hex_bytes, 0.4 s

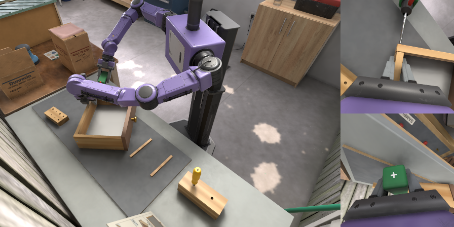R -389 809 1010, -21 80 -56, 97 22 -5, 46. L -396 787 793, 1 91 42, 100 1 -4, 19. Base. Camera 1624, 3 74 67, 100 -4 0

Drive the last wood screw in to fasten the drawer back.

7FA7FA8128008008009E3800800800800800800FEF800800800
